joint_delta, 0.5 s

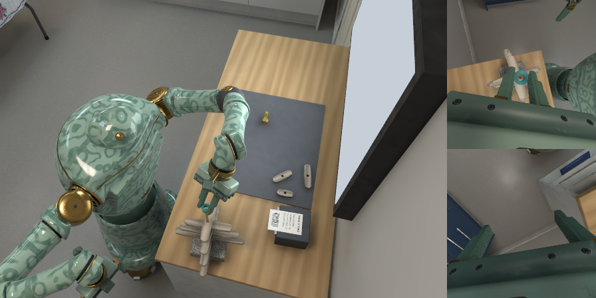R joints 78 97 -34 140 159 -130 100, 338 -367 121, 0 0 -100, 9 100 0, 110. L joints 136 9 -78 70 -86 105 -62, 516 -71 313, -9 -50 -86, -98 18 0, 24. Torso joints 146. Base. Camera 770 -401 1239, -28 47 -84, 87 49 -1

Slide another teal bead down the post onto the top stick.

R500501500500500501499500 L480514500536496476521476 B500500500
